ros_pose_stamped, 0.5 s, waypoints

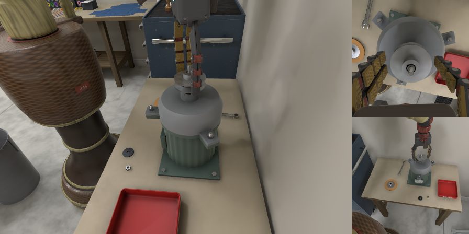R 689 11 978, 0 0 -100, 68 -73 0, 88. Camera 881 -316 1191, -45 60 -66, 83 55 -6
pose: {position: {x: 0.6885, y: 0.0107, z: 0.9782}, orientation: {x: 0.930, y: 0.367, z: 0.002, w: 0.001}}
gripper: {position: 0.0883}

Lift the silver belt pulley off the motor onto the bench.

pose: {position: {x: 0.6888, y: 0.0106, z: 0.9786}, orientation: {x: 0.931, y: 0.365, z: 0.004, w: 0.001}}
gripper: {position: 0.0663}
